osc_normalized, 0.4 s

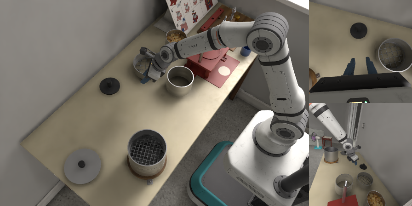R 647 156 890, 41 22 -88, 46 -89 -1, 33. Camera 170 702 1879, 31 -41 -86, -76 -65 4

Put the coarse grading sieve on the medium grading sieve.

[0.305, -0.289, -0.175, -0.005, -0.006, -0.142, 0.41]
